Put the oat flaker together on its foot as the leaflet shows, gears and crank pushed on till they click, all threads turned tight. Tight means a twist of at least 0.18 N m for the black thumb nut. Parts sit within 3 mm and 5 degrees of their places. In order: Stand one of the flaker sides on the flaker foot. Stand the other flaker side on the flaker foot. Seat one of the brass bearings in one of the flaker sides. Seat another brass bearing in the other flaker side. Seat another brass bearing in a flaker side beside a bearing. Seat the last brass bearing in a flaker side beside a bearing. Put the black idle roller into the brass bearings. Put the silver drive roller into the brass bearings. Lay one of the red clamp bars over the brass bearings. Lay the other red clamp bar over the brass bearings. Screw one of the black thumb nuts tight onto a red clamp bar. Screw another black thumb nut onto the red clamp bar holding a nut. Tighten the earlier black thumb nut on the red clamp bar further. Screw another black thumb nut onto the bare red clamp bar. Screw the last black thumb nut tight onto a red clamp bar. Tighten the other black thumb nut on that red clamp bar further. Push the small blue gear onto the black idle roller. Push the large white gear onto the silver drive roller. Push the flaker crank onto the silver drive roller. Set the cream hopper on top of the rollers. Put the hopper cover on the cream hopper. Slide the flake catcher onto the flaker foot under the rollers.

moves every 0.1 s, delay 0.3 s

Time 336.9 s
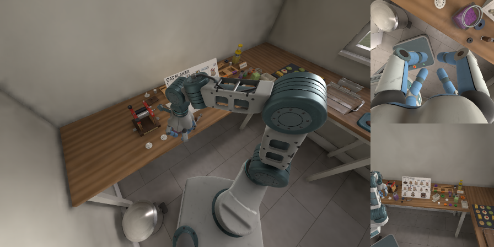C555 R495636333500600501595500532037t500472657i528500657m500528657r472500658e554548298 E510555

R501500501 B541498452
B548498447
B554497442
R501500501 B559496436
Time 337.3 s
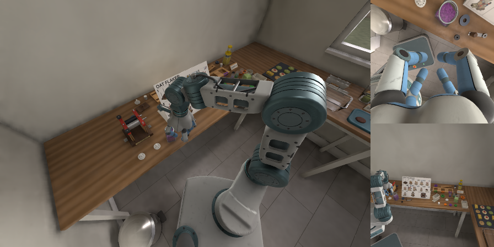C555 R495636333500600501595500532037t500472657i528500657m500528657r472500658e553548296 E510555

B563496433
B566496432
B567495430
B566495430
